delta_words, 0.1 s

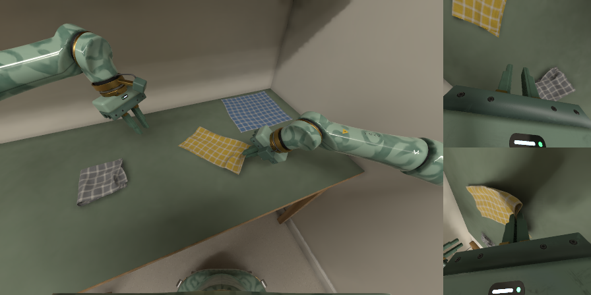R 89 408 314, -55 78 28, 69 62 -36, 2. L -251 314 345, 15 99 -4, -42 3 -91, 19. Base. Head 0 50. Camera 1254, 0 77 64, 100 0 0

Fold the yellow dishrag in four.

R right 19 down 4 near 16 tipnear 1 cw 1 tipright 1 close 2 L right 0 tipaway 0 B500500500
